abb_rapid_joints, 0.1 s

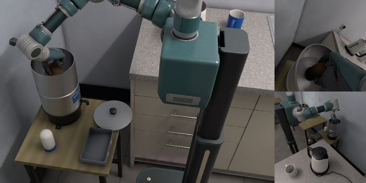R joints 102 18 -125 77 97 -97 162, 565 -147 288, 0 1 -100, -31 -95 -1, 42, tips 16 20 124, 23 77 125, 6 77 125, -10 40 62, -21 40 55. Torso joints 770. Base. Camera 84 771 1189, 9 -68 -72, -99 -15 2
MoveAbsJ [101.7,17.9,-125.2,77.4,97.4,-97.5,161.7], vmax, fine, tool0;
g_MoveTo 42.1;
Set_thumb [16.2,19.9,123.9];
Set_index [23.5,77.4,125.1];
Set_middle [5.5,76.6,124.6];
Set_ring [-9.7,40.3,61.5];
Set_little [-21.0,40.3,55.3];
Set_torso [769.9];
Set_base [0.0,0.0,0.0];

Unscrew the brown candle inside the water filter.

MoveAbsJ [104.2,20.6,-126.4,87.0,87.6,-92.0,151.9], vmax, fine, tool0;
g_MoveTo 26.0;
Set_thumb [19.2,60.6,107.7];
Set_index [21.7,52.5,119.1];
Set_middle [5.1,53.2,116.7];
Set_ring [-9.7,40.3,58.5];
Set_little [-20.4,40.7,54.1];
Set_base [-0.1,0.0,0.0];
